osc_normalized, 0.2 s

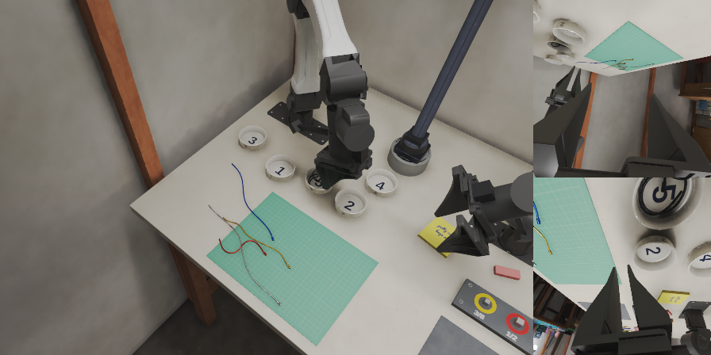R 255 -85 90, 16 30 -94, -98 -1 -17, 15. L 259 168 159, 38 -68 -63, 88 47 1, 75. Camera 777 185 831, -47 -40 -78, -65 76 -1

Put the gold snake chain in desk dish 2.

[0.298, 0.112, -0.018, 0.045, 0.087, -0.237, 0.61, -0.010, 0.005, -0.010, 0.005, 0.019, 0.003, -1.00]
